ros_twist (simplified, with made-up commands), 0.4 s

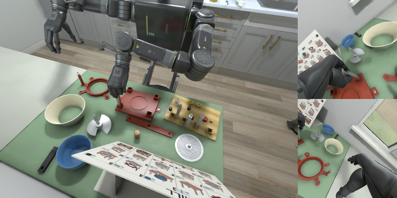R 413 -374 231, 0 0 -100, 100 -1 0, 96, tips 15 -12 123, 21 106 124, 4 106 125, -13 107 122, -28 104 102. L 523 -63 110, 1 0 -100, -100 -3 -1, 1, tips 15 -36 124, 16 -59 125, 7 -45 62, -10 -42 56, -22 -42 51. Base. Camera 866 191 562, -62 -19 -76, -32 95 3

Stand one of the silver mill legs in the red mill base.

right_twist: {linear: {x: 0.000, y: 0.000, z: 0.000}, angular: {x: 0.00, y: 0.00, z: 0.00}}
right_gripper: {position: 0.096}
right_thumb: {thumb_x: 0.000, thumb_y: 0.000, thumb_z: 0.000}
right_index: {index_x: 0.000, index_y: 0.000, index_z: 0.000}
right_middle: {middle_x: 0.000, middle_y: 0.000, middle_z: 0.000}
right_ring: {ring_x: 0.000, ring_y: 0.000, ring_z: 0.000}
right_little: {little_x: 0.000, little_y: 0.000, little_z: 0.000}
left_twist: {linear: {x: -0.001, y: 0.003, z: -0.035}, angular: {x: 0.00, y: 0.00, z: 0.00}}
left_gripper: {position: 0.000}
left_thumb: {thumb_x: 0.005, thumb_y: -0.020, thumb_z: -0.010}
left_index: {index_x: 0.005, index_y: 0.020, index_z: -0.011}
left_middle: {middle_x: 0.000, middle_y: 0.000, middle_z: 0.000}
left_ring: {ring_x: 0.000, ring_y: 0.000, ring_z: 0.000}
left_little: {little_x: 0.000, little_y: 0.000, little_z: 0.000}
cmd_vel: {linear: {x: 0.000, y: 0.000}, angular: {z: 0.000}}
